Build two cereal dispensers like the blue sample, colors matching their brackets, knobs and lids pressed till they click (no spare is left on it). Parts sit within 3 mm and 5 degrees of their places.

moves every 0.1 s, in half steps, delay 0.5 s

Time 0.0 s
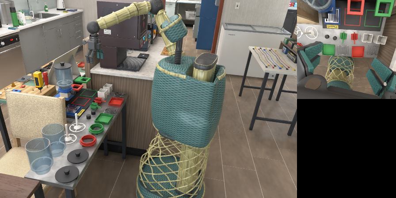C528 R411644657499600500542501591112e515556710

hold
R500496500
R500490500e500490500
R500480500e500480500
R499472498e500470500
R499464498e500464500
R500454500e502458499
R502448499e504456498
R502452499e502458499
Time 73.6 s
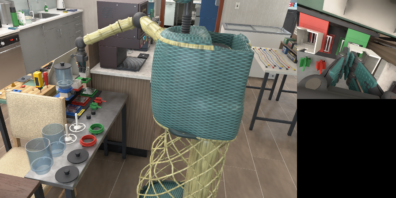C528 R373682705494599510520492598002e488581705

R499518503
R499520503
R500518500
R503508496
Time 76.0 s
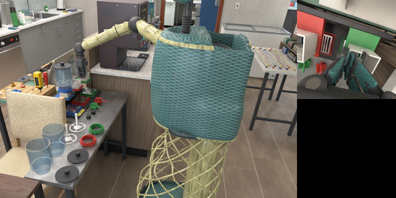C528 R371695706500600500520500598002e482588703

R502460499500500500503
R504444498502500504500
R510442497504500507506
R523456497506498508500
R542478498507498510507e566494531
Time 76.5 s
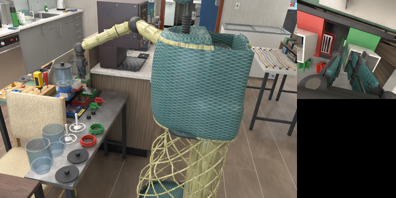C528 R371695706500600500520500598016e482588703

R563506496508498516500e589508542
R578526498511498521508e607522546
R578546498513498525500
R565564500514498527506
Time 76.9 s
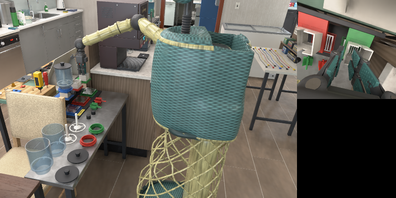C528 R372685706497600501520499598024e486583704

R545588504517496527500
R529604508517496527500
R507604510514498527500e505538504
R493594513512498523500
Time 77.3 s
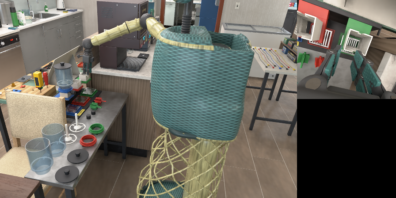C528 R385685706486599509519494598038e504584713

R480572513508498516500
R472550508505498509500
R479524504
R491506500
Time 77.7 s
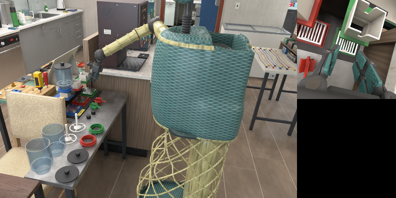C528 R395703707466592519518486597044e518592717

R496496497501500502500
R499498498
hold
R500500500
